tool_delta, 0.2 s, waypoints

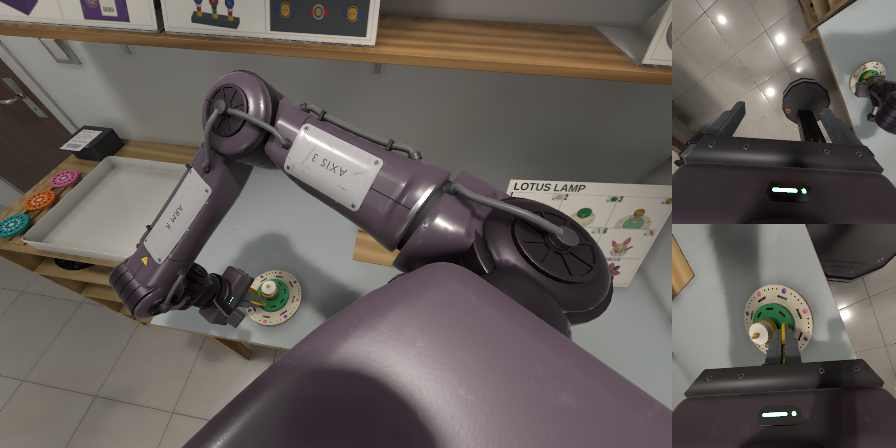R -198 625 225, 33 92 20, -49 34 -80, 3. L -460 295 -7, 0 100 0, 71 0 71, 110. Base. Head -45 54. Camera 717, 0 80 59, 100 0 0

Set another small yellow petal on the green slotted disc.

R499502506500500500497 L500499500500500500500 B500500500 E500500
